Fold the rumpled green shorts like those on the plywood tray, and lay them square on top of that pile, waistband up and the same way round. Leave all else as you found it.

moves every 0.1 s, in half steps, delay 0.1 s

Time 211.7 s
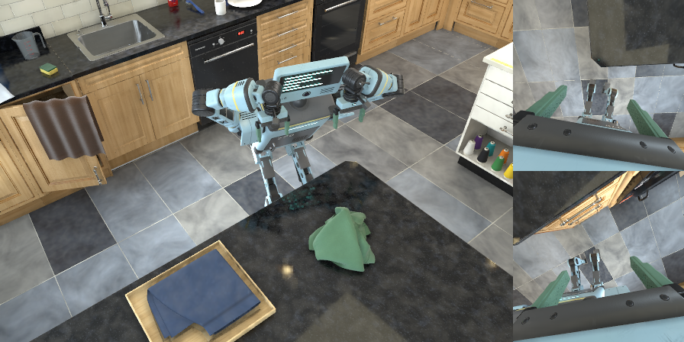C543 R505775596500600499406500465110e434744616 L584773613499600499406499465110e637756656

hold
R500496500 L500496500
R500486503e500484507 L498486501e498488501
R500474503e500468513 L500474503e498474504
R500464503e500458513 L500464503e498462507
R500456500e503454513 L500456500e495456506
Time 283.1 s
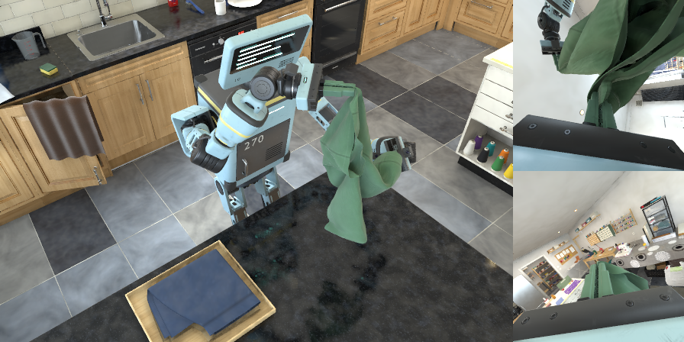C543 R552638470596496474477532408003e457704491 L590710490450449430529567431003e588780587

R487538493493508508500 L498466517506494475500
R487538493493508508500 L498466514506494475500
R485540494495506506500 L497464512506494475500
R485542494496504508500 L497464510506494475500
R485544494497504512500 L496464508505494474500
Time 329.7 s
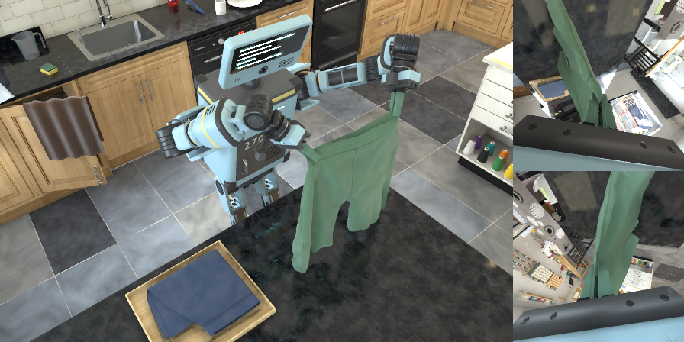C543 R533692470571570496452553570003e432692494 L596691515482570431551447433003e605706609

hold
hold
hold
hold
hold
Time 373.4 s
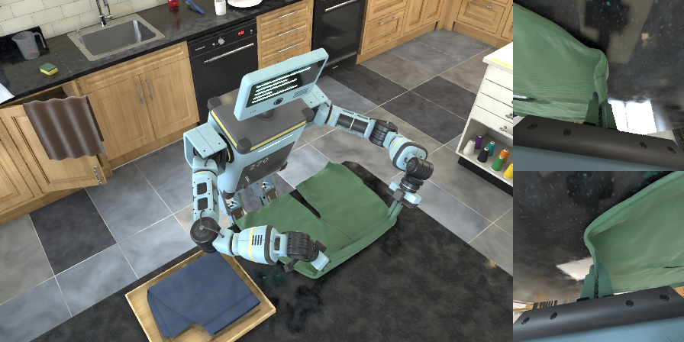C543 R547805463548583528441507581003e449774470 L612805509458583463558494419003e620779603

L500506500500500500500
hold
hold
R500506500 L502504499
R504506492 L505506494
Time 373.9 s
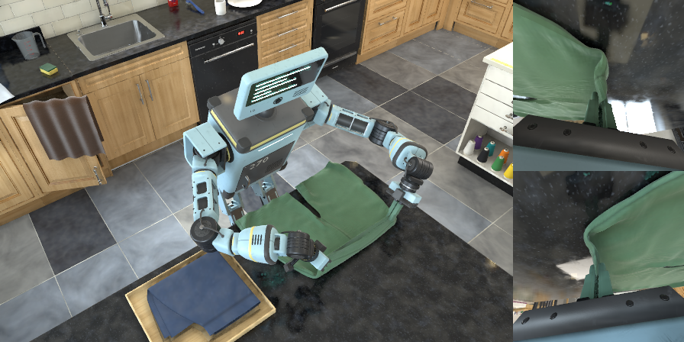C543 R547806463548583528441507581003e449774470 L612806509458583463558493419003e620779604

R509508483501500502500 L512508486503500500500
R516512475502500503500 L519512475504500502500
R521514469502500503500 L524514469504500502500
R523516462504500502500 L528516464504500502500
R525514460504500502500 L528514461504500502500
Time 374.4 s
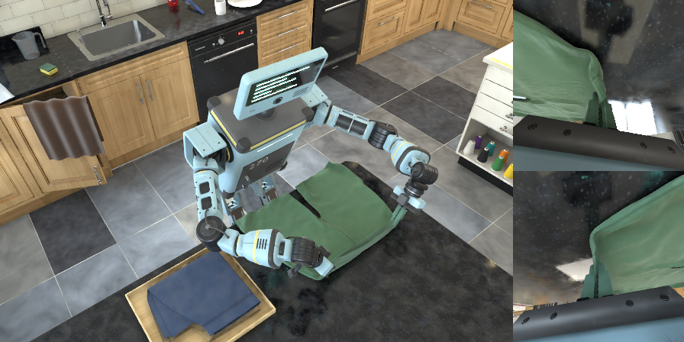C543 R551809457546583530441504581003e457774471 L616808503457583465558496419003e617777594

R523514462502500503500 L528514464504498502500
R522512463502500503500 L527514466
R518512471502500503500 L522512473503500500500
R511508479 L515508481
R506504488 L510504490
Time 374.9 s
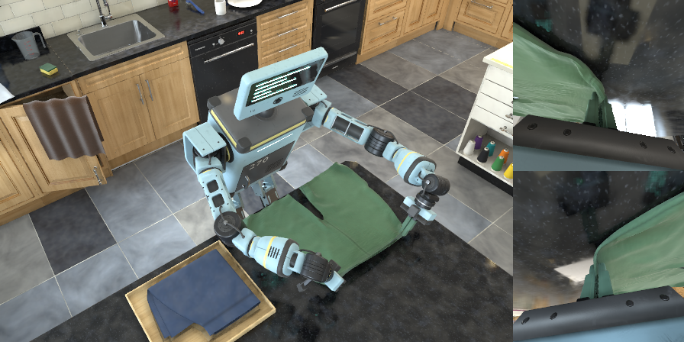C543 R557812448545583533441500581003e469772474 L621811495455583467558500419003e611774582

R501500494500502500500
R499500498
hold
R497502500500500500527 L501504502500498500527
R500502497497500500500 L503504500499498498500
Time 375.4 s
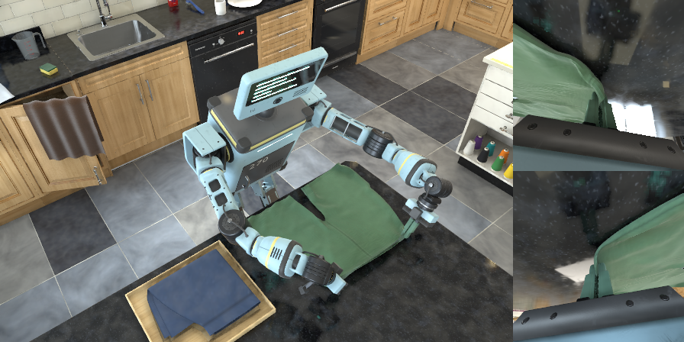C543 R558812447545583533441500581003e471772475 L622812494455583467558500419003e609772579

R501502494494500499500 L505504496498500494500
R505504494490500497500 L504504492494500489500
R507506490486500495500 L505506491491500489500
R509506488484500495500 L510506490490500487500
R509504485484500495500 L510504487490500487500
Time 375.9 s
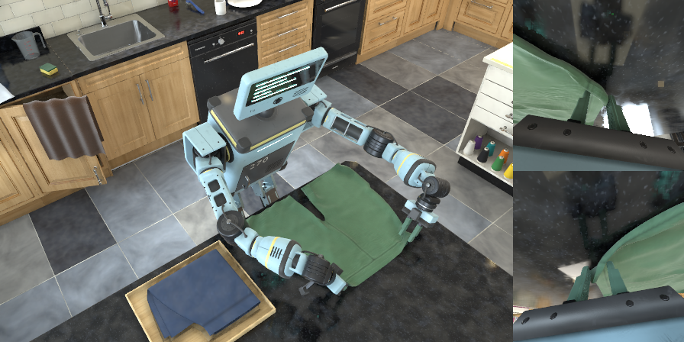C543 R558813445546585527441507581030e470772475 L624813492460584464559493419030e610774581

R509504485485502494500 L510504487489500486500
R511502484484502492500 L512502486489498486500
R511502484482502493500 L512500486489498486500
R511502484484502495500 L511500484489498486500
R509502483484502495500 L512502486489498486500
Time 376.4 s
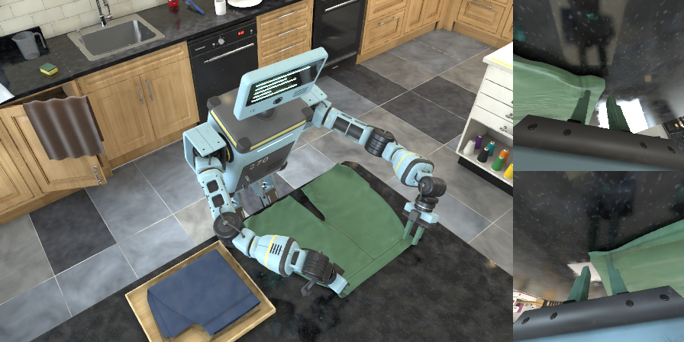C543 R561814441551585511443524579030e467773474 L627814488473585454557476421030e612776585

R511500484482502493500 L513502485489498486500
R511500484484502492500 L513500485489498489500
R512500483485502494500 L512500483489498489500
R511500481484502495500 L512500483490498487500
R512498486486500495500 L509500485490500487500
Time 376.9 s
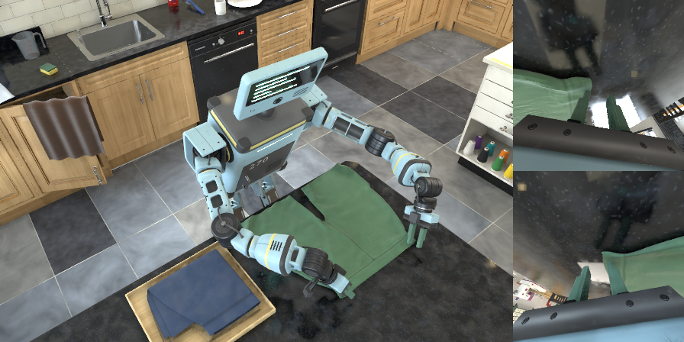C543 R564814436556583498447538575030e465773473 L631814484484582445554461426030e613777587

R506498488489500496500 L509498488493500490500
R505500491492502496500 L508498494495500494500
L504498495496500495500
hold
R500500500
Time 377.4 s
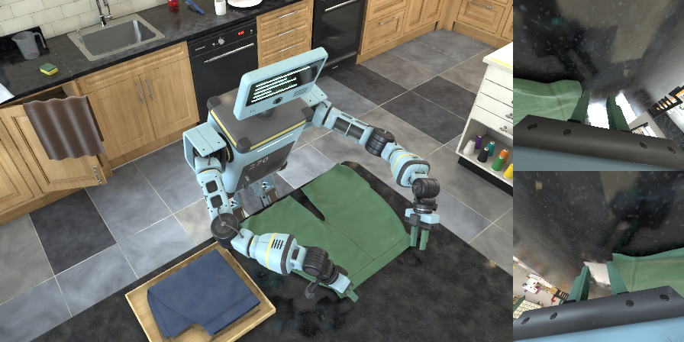C543 R566814434559580491448546572030e465774473 L632814482490580441551454428030e613778587

hold
R500498500498500501540 L501496502500500500540
R497480502498500501540 L499480506500500500540
R492458506500500500540 L495458509500500500540
R486432511500500500540 L489432516500500500540
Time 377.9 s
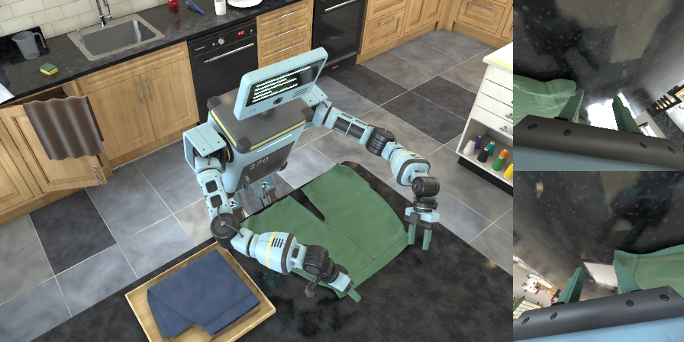C543 R565810434558581490448546572068e464772472 L632809483490580441551453428067e614776589

R483420518500498500540 L486420521500500500540
R481418522498496501528 L487420525502504499528
R480428526496490505500 L485432527504510495500
R476436528493480508500 L485442527505518491500
R477442533491472512500 L482450526507526487500
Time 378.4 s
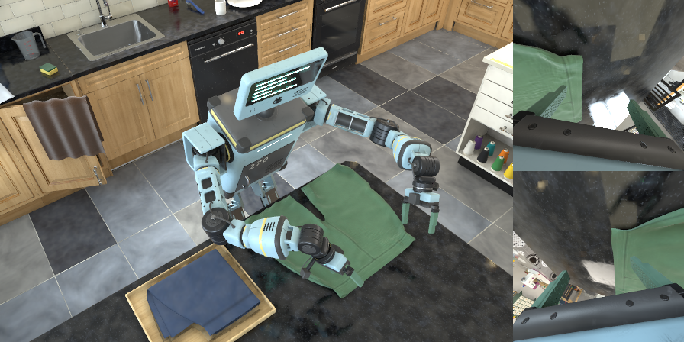C543 R560789441557582493441546566110e459762470 L628790489489582443544453424110e618768593

R476446534488470514500 L484454528511530484500
R475448537488470514500 L485456527511532484500
R472450536488468514500 L482458526509532483500
R474450538488468514500 L482458526509530483500
R473450541488468514500 L484460528509530485500
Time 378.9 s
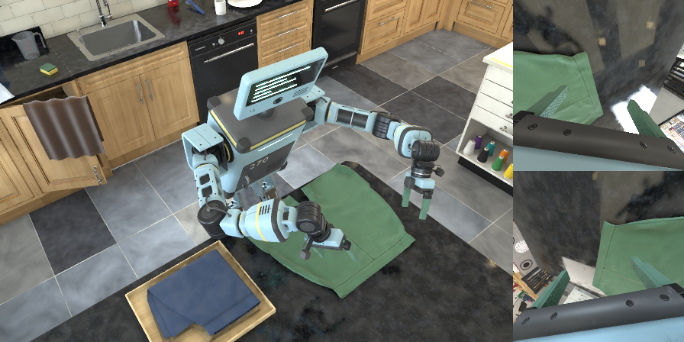C543 R553777449548588498421544544110e458755470 L624779496488588453516455412110e618761592

R473452544488470514500 L484462528509530485500
R471456545490470513500 L484464525509530483500
R470458546490470513500 L484464525509530483500
R468460547488468514500 L482468526511530484500
R469462549488468514500 L482470526511532484500
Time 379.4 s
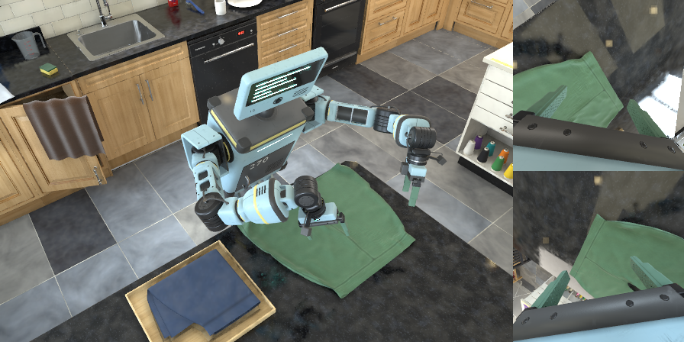C543 R545763463535594500407535511110e457745471 L619768504490593465481464409110e617752592

R471464550488470514500 L481472525511532484500
R470468553488470514500 L481474525508530484500
R467470556488470514500e495464509 L481476525508530484500e499472508
R466472557489470516500e487450513 L482480526511530484500e497464510
R465474560489468516500e484442515 L481480525511530484500e497462512
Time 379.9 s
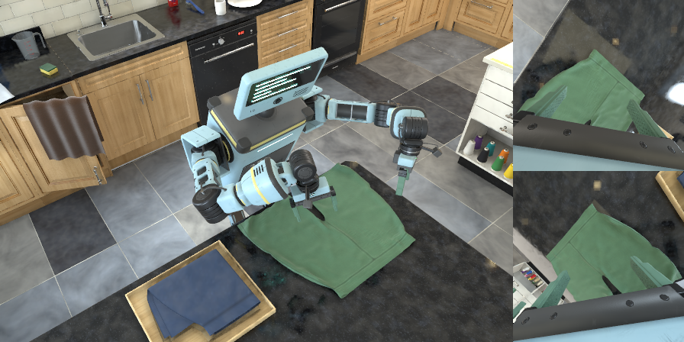C543 R536755478523597497404522480110e455735473 L614761511497597476451477416110e617744593

R466480561488468514500e487448515 L481484525509530483500e499464511
R466484561490470513500e486450518 L483486523508530484500e497466512
R466486564490470513500e489454519 L483490523509530485500e495466514
R468488563490472513500e490454520 L483492523509528485500e495468514
R470490559490474513500e495458519 L483492521507526487500e493470513
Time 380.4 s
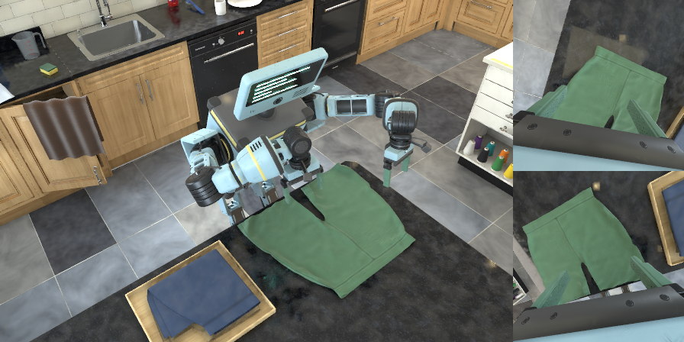C543 R527750495512599491412507452110e452722478 L609757517506598483427493432110e616735597

R475496547493478510500e500474513 L487498515507522490500e493476510
R482500536496484508500 L490502510507516492500e496486505
R492500519498492504500 L495500504e497490502
hold
L500498500
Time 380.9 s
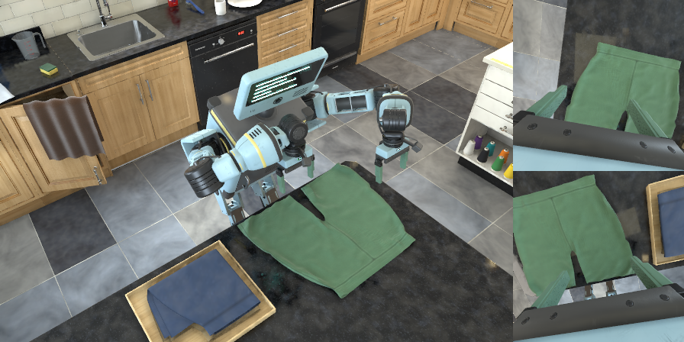C543 R523750503508599488419499442110e452718480 L607757520510599486419500441110e615731598

R500500500
R500498500 L500498500
R498486501499500498500e510510493 L498484501499500498500e500500497
R498466504e520514490 L497462502498500497500e496492495
R496448505499500498500e525504496 L497442502496500498500e490476497
R498442504499500498500e521494504 L498440504e485468497
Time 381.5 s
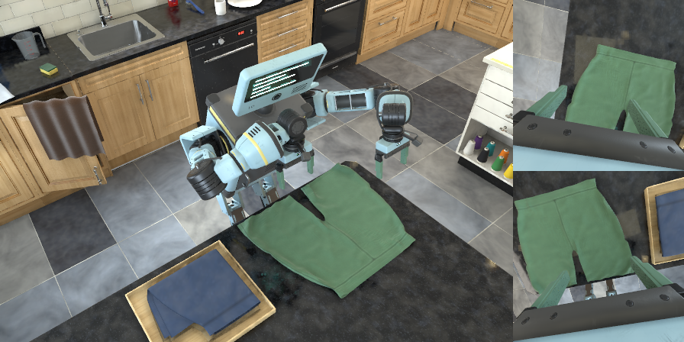C543 R523744503509599487419500442110e454719479 L606751520511598485419500441110e615730598

R500446503e511482511 L500444503499500498500e480460500
R498456501e505478516 L500456500e477458503
R500466497e502480519 L500468497501500502500e474462502
R504482495501500502500e496482521 L504486495502500503500e473470501
R507504492502500503500e498494514 L507510492504500502500e482492496
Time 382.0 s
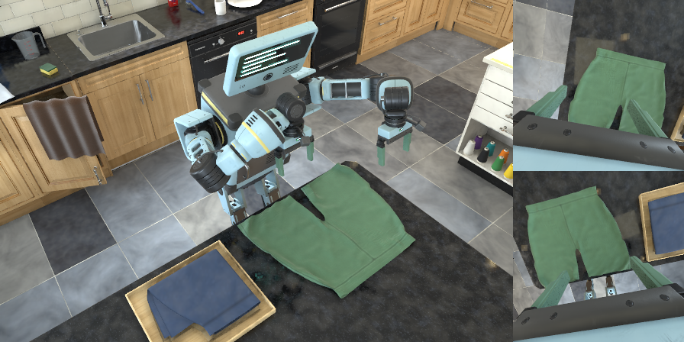C543 R522731504509599487419500442110e457715483 L606738520511598484419500441110e609720598

R505512494502500503500 L505516494
hold
hold
hold
L498496504
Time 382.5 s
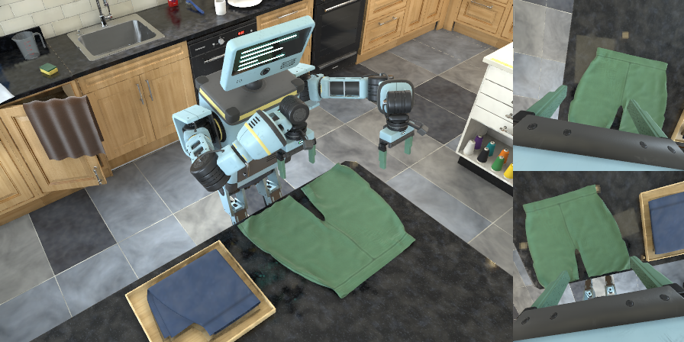C543 R523732503508599488419499442110e456715484 L607740519510599486419500441110e607719597

B500503500
B500510500
B500517500
B500524500
B500529500
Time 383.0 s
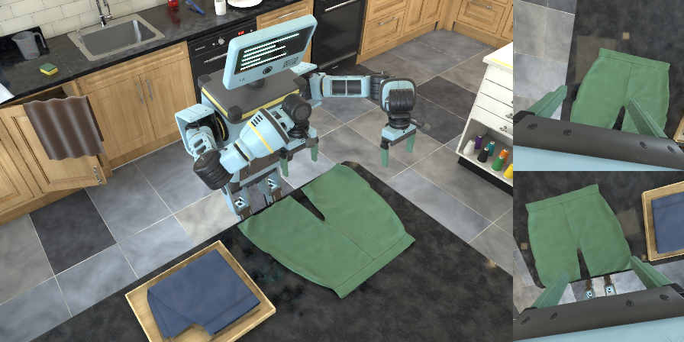C543 R528732506508599488419500442110e462715488 L612740523511598486419501441110e612719601

B500532500
B500533500
B500532500
B500530500
B500526500
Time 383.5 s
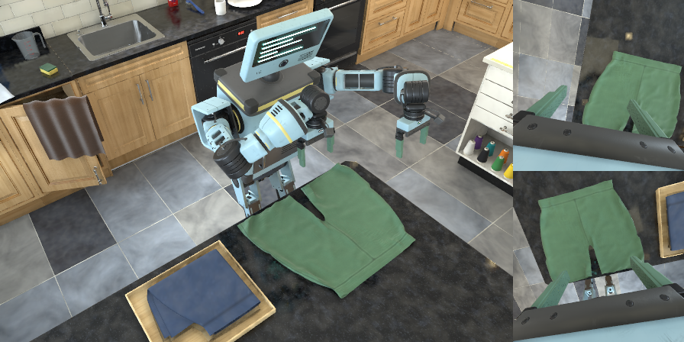C543 R541732516508599488419499442110e473715496 L625740533510598486419500441110e623719609

B500521500
B500513500
B500506500
hold
hold
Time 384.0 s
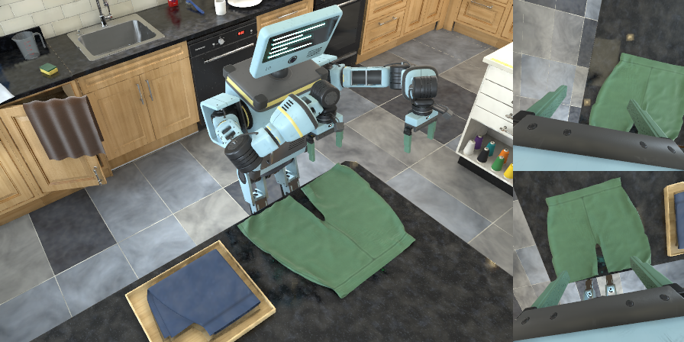C543 R548732521508599488419499442110e481715502 L631740538510598486419500441110e631719615

hold
hold
hold
hold
hold
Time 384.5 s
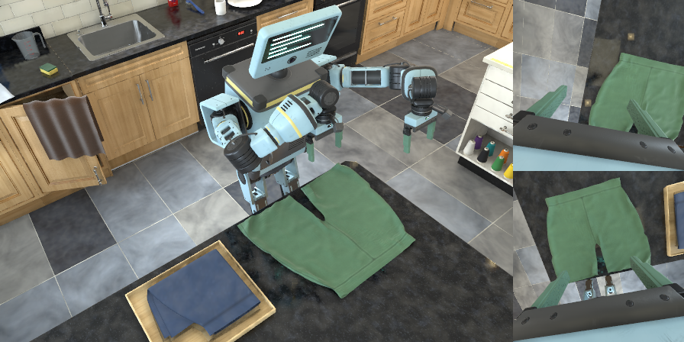C543 R547732521508599488419499442110e481715502 L631740538510598486419500441110e631719615

R502510509501500502460e496494501 L501508492499500498460
R507524520502500503460e495486504 L502516483499500498460e498498497
R510536530504500502460e496482505 L505526474496500498460e496496495
R511544537505500504473e498480507 L506530468495500496465e497502492
R513550543506500505500e503476510 L506538465495500496500
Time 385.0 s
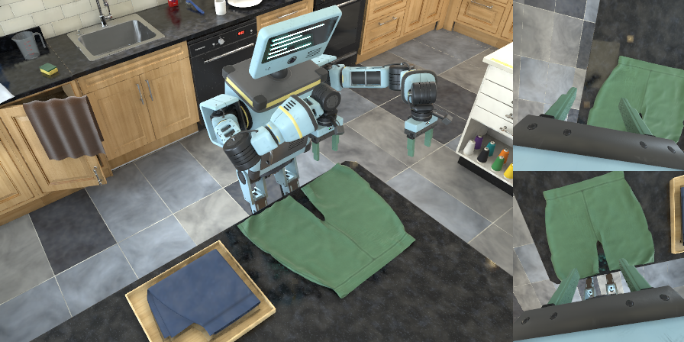C543 R549739527506599491419499442060e480711503 L632745532512598484419500441062e630719614

R517556545508500504500e511480511 L506542462495500496500
R519554548508500504500e520494510 L505540461492500496500
R519554548508500504500 L502544460492500496500
R521554550508500504500 L503542462494500495500
R521556550506500505500 L502546463494500495500
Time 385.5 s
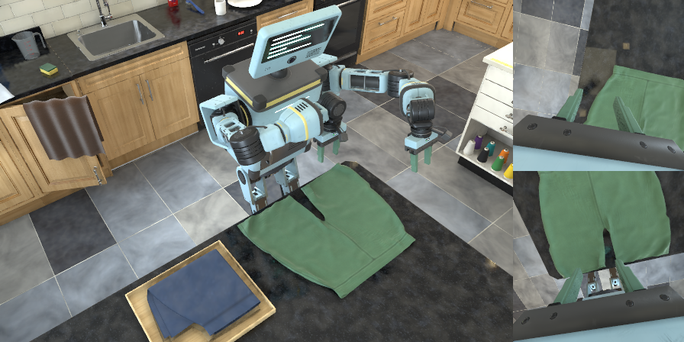C543 R554753538502600497419500442060e485709505 L633755523515596479419500441056e629723610

R522552549506500505500 L500542464494500495500
R522550549507500502500 L502544466494500495500
R522552549507500502500 L499544466492500496500
R522552549508500504500 L497544467493500498500
R523550550505500504500 L498544468495502496500
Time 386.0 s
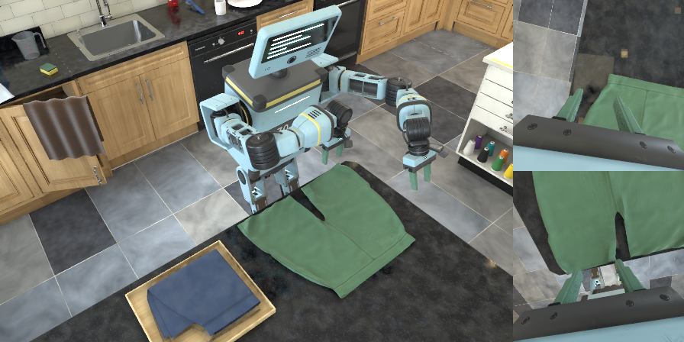C543 R561769553497600504419500442060e498718508 L633768513520594473419500441056e626730604

R525548549505500504500e544518521 L497546470495502496500
R528548549e544528521 L495546471495500496500
R526548550504500502500e546540523 L492546470495500496500
R526548550504498502500 L492546470495500496500
R528546549504500502500 L492546470495500496500
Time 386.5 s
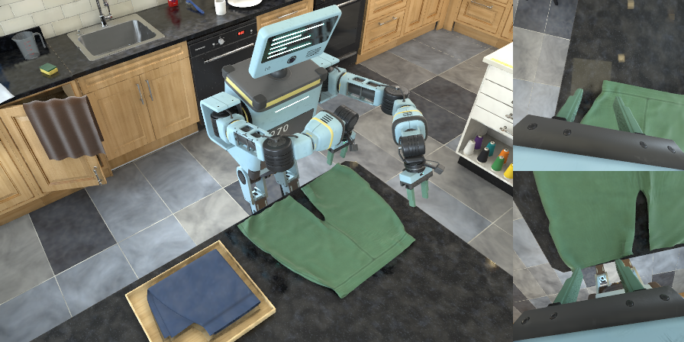C543 R568782566494600508419500441060e511726515 L632781504523592468419500442056e623737599

R531546550504500502500 L492548470495500496500
R532546551505500504500 L488548471495500496500
R532544551505500504500 L489548473495500496500
R532544551504500502500 L488548474495500496500
R529540548503500500500 L489544476495500496500
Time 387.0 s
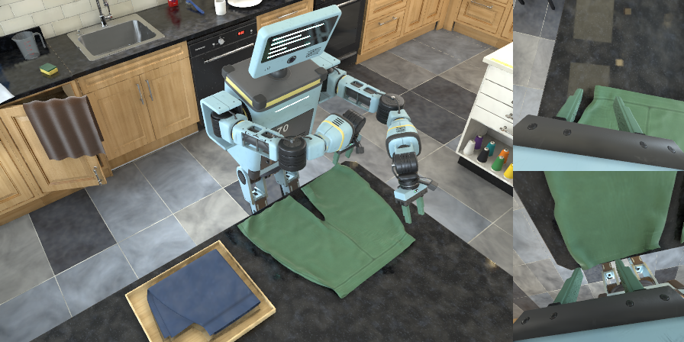C543 R576794580491599512419500441060e522735525 L629794497526590464419500442056e618743594

R529536544504500502500 L487542477496500498500
R522530536 L489534483496500498500
R517522525503500500500 L491526489
R508510514 L495512494499500498500
L499504498
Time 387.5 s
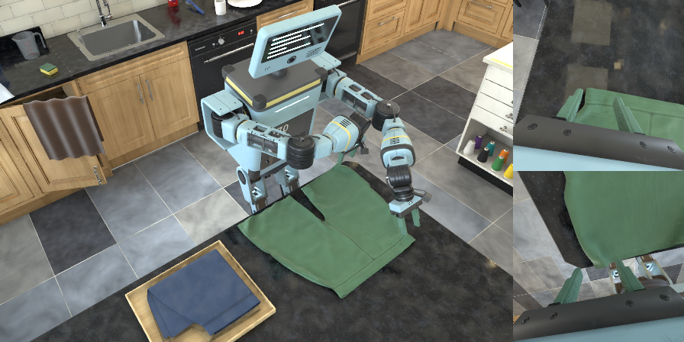C543 R582801588490598514419500442060e528740532 L627802493527589462419500442056e615747591

R500500500
hold
R500502500
R500508500 L502506499
R498516501498500501500 L500514497498500501500
R498524504 L502524496
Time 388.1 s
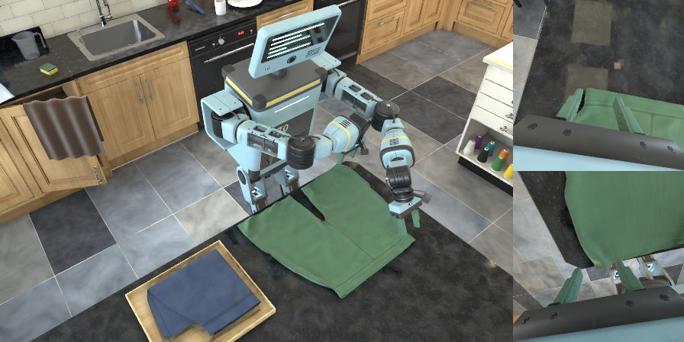C543 R582803588490598514419500442060e528740532 L627803493527588462419500442056e614748591

R496530505498500501500 L504528495498500501500
R495534506500500503500 L504532495498500501500
R495536506500500503500 L504534495497502502500
R496536505498500501500 L503534498
R496534505497500502500 L505530496500500503500
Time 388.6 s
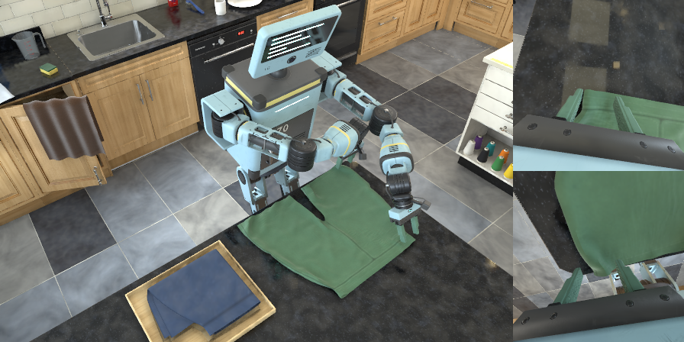C543 R581811589488598513419498441060e529744534 L628811491525588460418497442056e613752590

R496526505 L502526496500500503500
R497520502 L500518497
R498512501 L502508499
hold
hold
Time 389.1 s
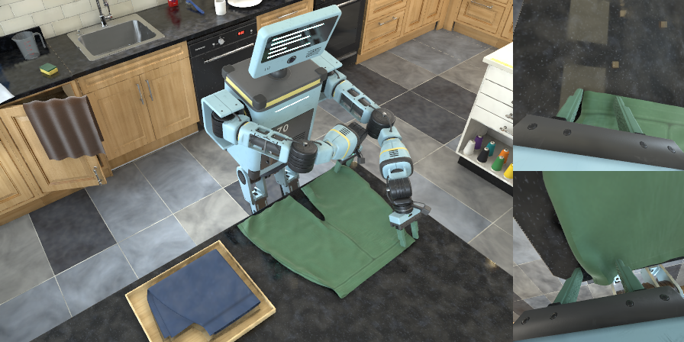C543 R580817590487598512419496441060e530748535 L628816491524588460418496442056e611756589

hold
hold
R500502500 L500504500
R500504500 L500506500
R500504500
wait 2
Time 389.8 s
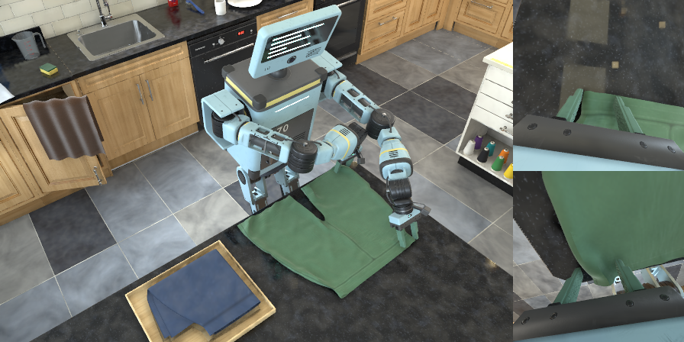C543 R580818590487598512419496441060e530748536 L628817491524588460418496442056e611756589

R500504500 L500504500
R500506500 L500506500
hold
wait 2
R500504500 L500504500
R500506500 L500506500
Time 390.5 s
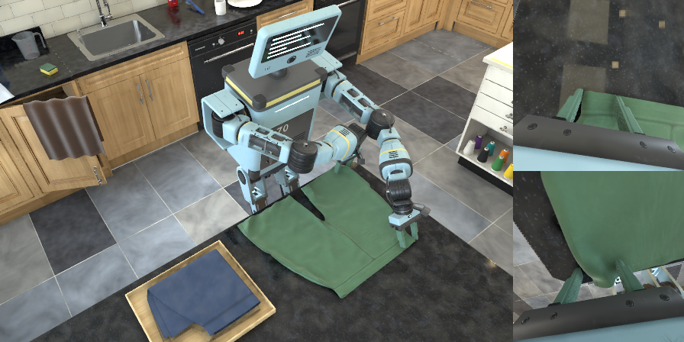C543 R580818590487598512419496441060e530749536 L628817491524588460418496442056e610756589

hold
hold
L500504500500500500500
hold
hold
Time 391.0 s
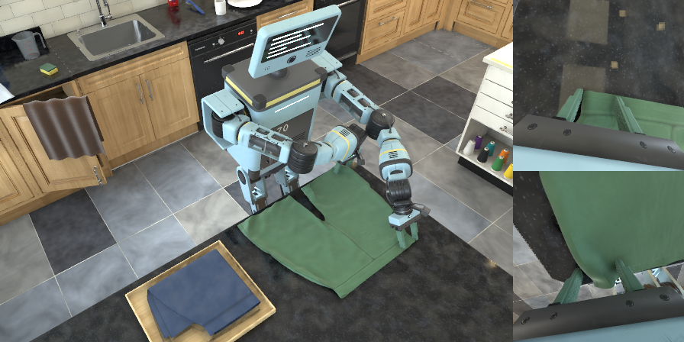C543 R580819591487598512419496441060e530749536 L628818491524588459418496442056e610757589

R499502498 L500506500
R500506497 L500510500
hold
hold
R495504494498500501483 L494510495501500502490
R490504490 L488508491501500502490
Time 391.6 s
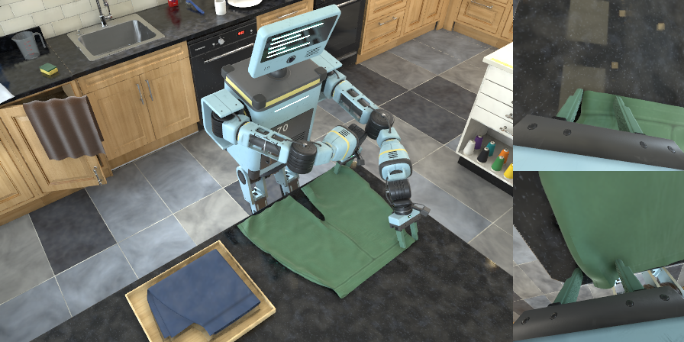C543 R580819590487598512419497441053e530749535 L628818490524588459419495442049e610757589

R490504490 L490508493502500499490
hold
hold
R498504497 L497508500501502502492
hold
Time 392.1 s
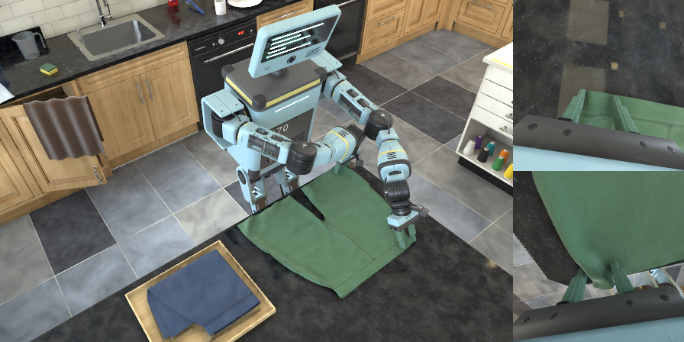C543 R579819589487598512419496441043e529749534 L627818490524588459418496442045e609757588

L500508500502500499500
hold
hold
R492504493501500502490 L495510496502500499490
R487504490501500502490 L490510493503500500490
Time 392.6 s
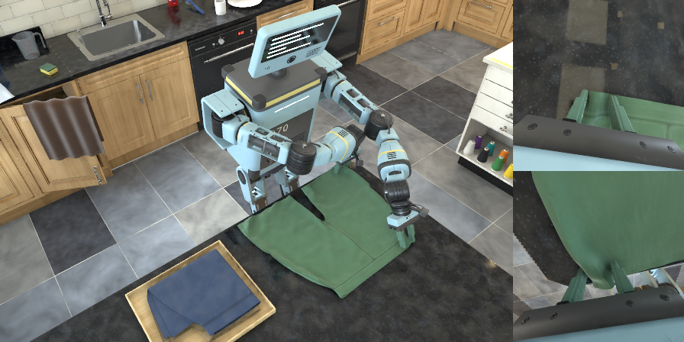C543 R578819589487598512419496441043e529749534 L626818489524588458418495443031e609757588

R491504492500500500490 L494510495503500500497
R498504497500500500492
hold
hold
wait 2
R495504494500500500490 L495510496502500499490
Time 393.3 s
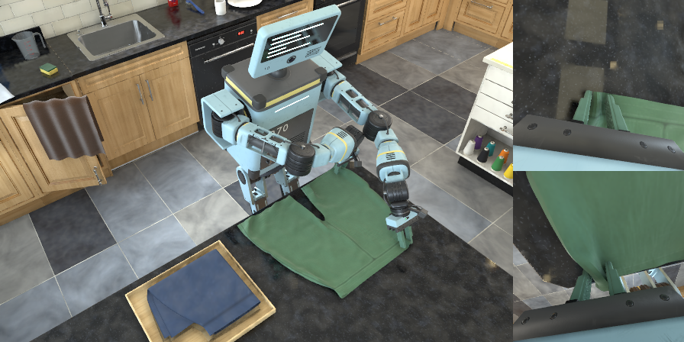C543 R577819588486598512419496442025e528749532 L625818488524588459418495443025e608757587

R491504492500500500490 L490510493502500499490
R492504493500500500497 L494510495502500499494
hold
hold
hold
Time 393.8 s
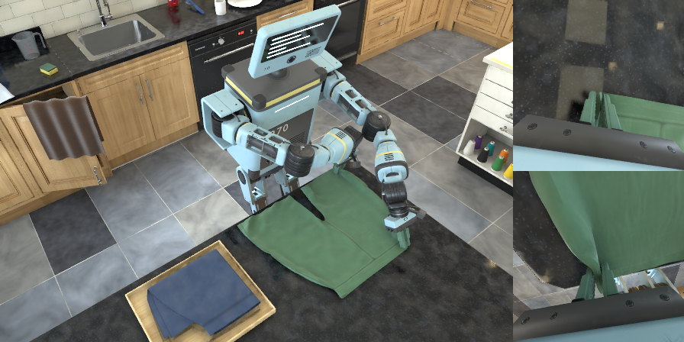C543 R575819587487598512419496442013e527748531 L624818487524588459418495443011e606757586

hold
hold
R496504495500500500493 L496510498503500500494
R492504493500500500493 L495510496503500500494
L495510496501500502495
hold
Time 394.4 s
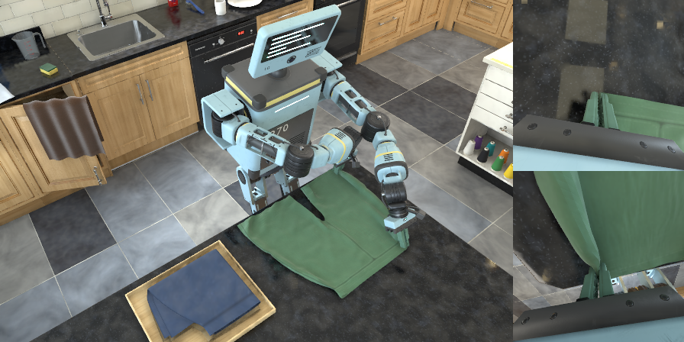C543 R574819587487598511419496442005e526748530 L623818487524588459418496443005e605757586

hold
hold
L497510500502500499490
hold
hold
hold
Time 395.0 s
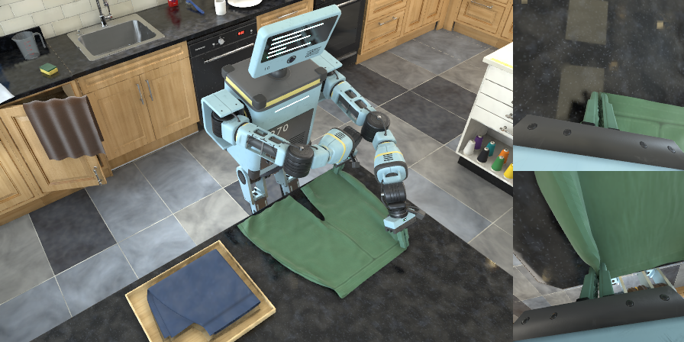C543 R574819587487598511419496442005e526748530 L623818487525588459418496442005e605757585

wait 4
R500492497 L497502500
R498478497 L496492498500500500500
R498462497 L498480497
R495450496502500499500 L498468497497500500500
R492442496 L495462496
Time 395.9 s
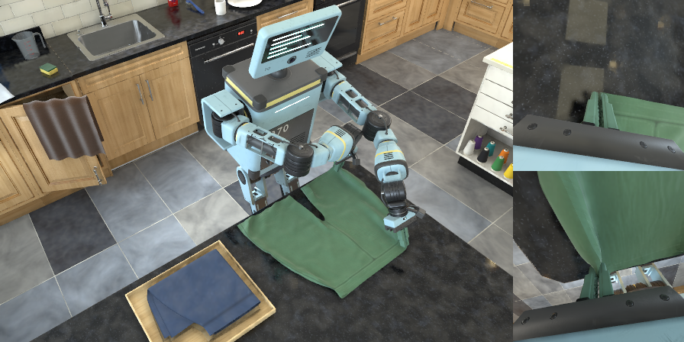C543 R574811586487598512419496442004e525744528 L623813486525588458418496442005e607754586

R488438494e491458485 L494460495497500500500
R484438489499500498500 L491462492497500500500
R482440486500500497500 L490464490497502500500
R478442481 L486462488496502498500
R474444480 L483466488
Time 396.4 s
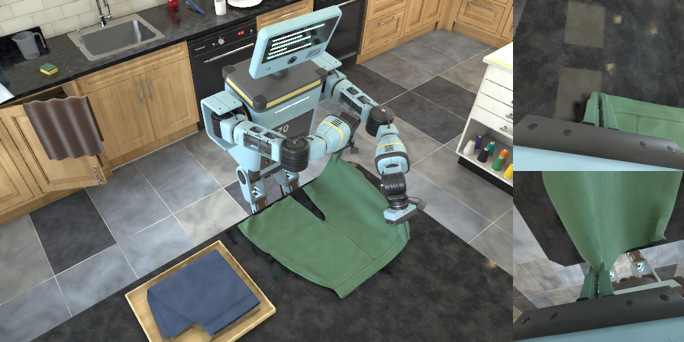C543 R569795583489599512419498442004e521734523 L620802484525586456418494443005e609749586

R473446481 L482468486497500500500
R470448478502500499500 L482468483497500500500
R468452474 L479470483496500498500
R465454471499500498500 L477472483
R460456471 L475474481497500500500
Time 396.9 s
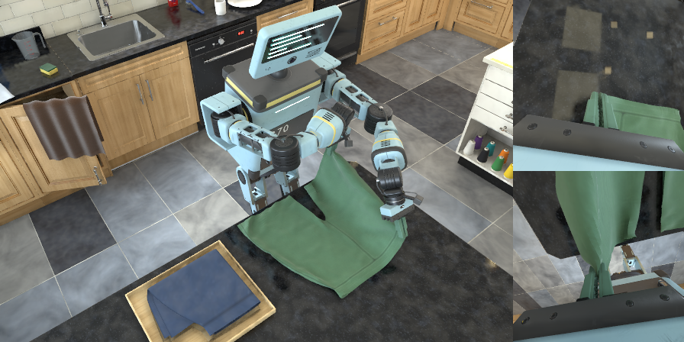C543 R561781576490599512419499442004e512726515 L615794480526585453418494443005e605745583

R458458469502500499500 L475474481497500500500
R458464469 L474478480496500498500
R457468467 L473480478
R456470466500500500500e448482475 L473482478497502500500
R453474465499500498500e445482474 L471482479497502500500
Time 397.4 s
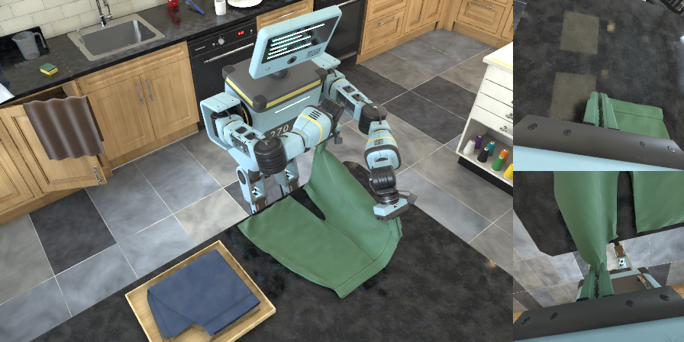C543 R550772569492599513419501441004e502723509 L608788475527583451418493443005e599742580

R454478467e445490474 L471486479496500498500
R458482469e449498476 L473492478
R466484473502500499500e457496483 L478488481
R473492481 L483494488
R485498491 L494502495
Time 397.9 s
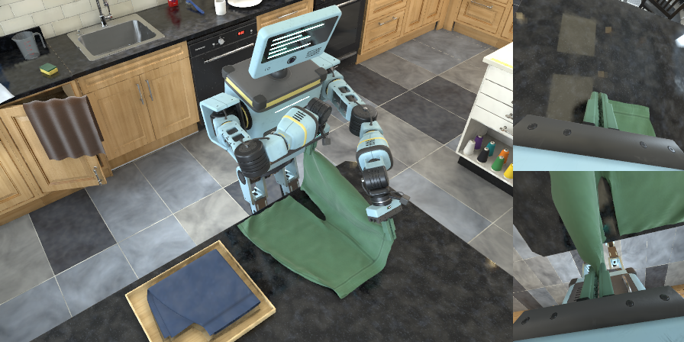C543 R539766560493599513419502442004e488720503 L601784470527582450418493443005e590740576

L499496498497500500500
hold
hold
hold
hold
